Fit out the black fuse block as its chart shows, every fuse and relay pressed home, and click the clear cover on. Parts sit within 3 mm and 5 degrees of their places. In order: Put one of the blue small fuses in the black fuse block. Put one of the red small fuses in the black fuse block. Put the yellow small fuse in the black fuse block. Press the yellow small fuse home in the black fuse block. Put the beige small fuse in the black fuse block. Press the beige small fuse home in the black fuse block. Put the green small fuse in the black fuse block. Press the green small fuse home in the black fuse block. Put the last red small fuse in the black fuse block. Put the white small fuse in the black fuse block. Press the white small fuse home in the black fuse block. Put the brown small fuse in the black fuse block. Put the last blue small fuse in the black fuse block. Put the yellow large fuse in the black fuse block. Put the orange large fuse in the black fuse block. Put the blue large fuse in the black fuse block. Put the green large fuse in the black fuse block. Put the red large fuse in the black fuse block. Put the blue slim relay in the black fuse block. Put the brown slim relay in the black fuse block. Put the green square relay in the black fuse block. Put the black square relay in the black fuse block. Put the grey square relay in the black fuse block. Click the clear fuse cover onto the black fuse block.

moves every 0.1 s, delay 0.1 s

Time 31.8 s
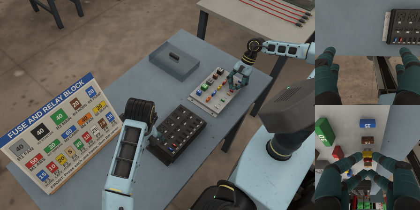C555 R596741447469589465575500434014t519484631i519515631m481506628r481494629e672673421 L494692341500600500565500576112t519566631i519434631m481434631r481566631e483657268

R478475477t500509497m500493497r500507497
R467476465499500499500i500486495
R458481456
R454487452t500510496i500483493m500490495r500510495
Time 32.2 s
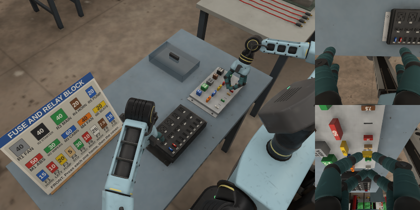C555 R587733438470589465575499434014t519485631i519515631m481506628r481494628e671673422 L494692341500600500565500576112t519566631i519434631m481434631r481566631e483657268

R452493450t500512495i500481491m500488494r500512494
R452496449499500500500t500514495i500478490m500486493r500514493
R452498448t500515493i500476488m500484491r500516491
R452498448499500500500t500515494
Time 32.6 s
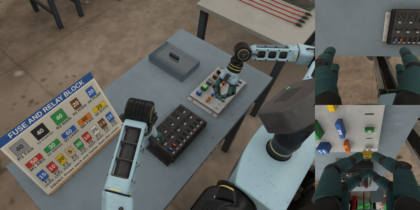C555 R573732423471589465575498434013t519485630i519515631m481505628r481494628e666678427 L494692341500600500565500576112t519566631i519434631m481434631r481566631e483657268

R452499448e453527525
R451499449t500514494
R451499448500500500500
R451499449
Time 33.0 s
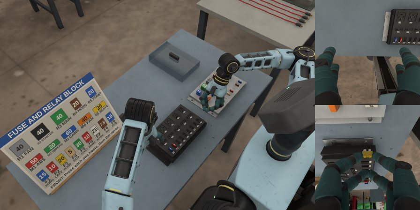C555 R555732404472589464575497434013t519486630i519515631m481505628r481494628e646689437 L494692341500600500565500576112t519566631i519434631m481434631r481566631e483657268

R452499448
R452500448499500500500
R452500448
R453500450e430510494
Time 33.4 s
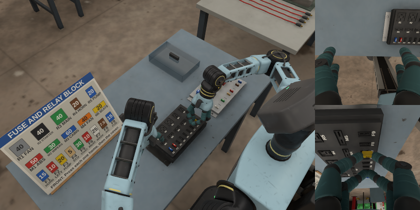C555 R541732389473589464575496434013t519486630i519515631m481505628r481494628e628695439 L494692341500600500565500576112t519566631i519434631m481434631r481566631e483657268

R457500454
R464500461500500500500
R472500469
R479501478
